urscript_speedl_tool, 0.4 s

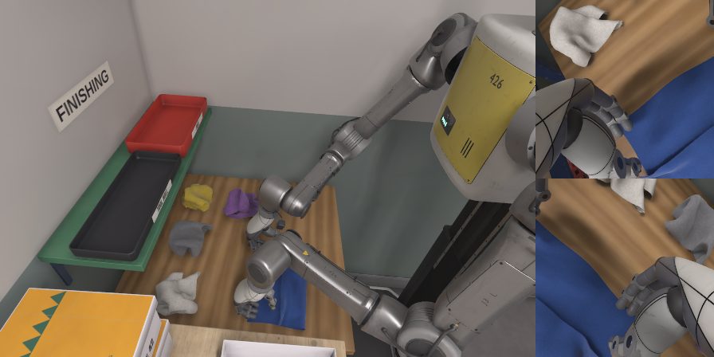R 40 819 593, 45 89 1, -89 45 -2, 35, tips 14 25 134, 25 76 135, 7 77 135, -11 77 131. L 21 820 396, 45 89 -7, 88 -45 -13, 36, tips 14 -25 134, 25 -77 136, 6 -77 135, -11 -77 131. Base. Camera 885, 3 66 75, 100 -4 0

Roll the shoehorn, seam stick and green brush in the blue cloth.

speedl(in_tool([0.000, 0.018, -0.031, -0.48, -0.01, 0.00]), a=5) # right
rq_move(168) # right
set_thumb([0.000, 0.000, 0.000]) # right
set_index([0.000, 0.000, 0.000]) # right
set_middle([0.000, 0.000, 0.000]) # right
set_ring([0.000, 0.000, 0.000]) # right
speedl(in_tool([0.002, -0.019, -0.032, 0.47, 0.00, 0.00]), a=5) # left
rq_move(166) # left
set_thumb([0.000, 0.000, 0.000]) # left
set_index([0.000, 0.000, 0.000]) # left
set_middle([0.000, 0.000, 0.000]) # left
set_ring([0.000, 0.000, 0.000]) # left
set_base([0.000, 0.000, 0.000])
